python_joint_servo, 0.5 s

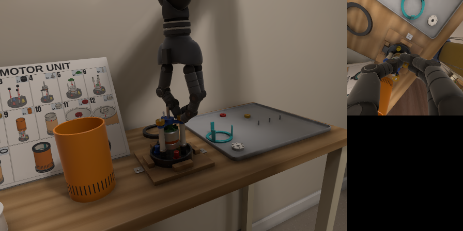R joints 94 27 -118 127 -67 -12 1, 527 -76 134, 0 0 -100, -99 -11 0, 0, tips 0 -15 174, 15 -4 170, -15 18 177. Torso joints 897. Base. Camera 163 308 307, 68 -66 -32, -71 -70 -7
arm.servo_j([1.645, 0.465, -2.051, 2.221, -1.176, -0.211, 0.017])
arm.gripper.move(0.000)
arm.move_thumb(0.000, -0.015, 0.174)
arm.move_index(0.015, -0.004, 0.170)
arm.move_middle(-0.015, 0.018, 0.177)
torso.move(0.897)
base.move(0.000, 0.000, 0.000)

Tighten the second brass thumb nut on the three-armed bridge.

arm.servo_j([1.605, 0.473, -2.006, 2.228, -1.218, -0.224, 0.933])
arm.move_thumb(0.000, 0.001, 0.167)
arm.move_index(0.015, -0.004, 0.171)
arm.move_middle(-0.015, 0.000, 0.171)
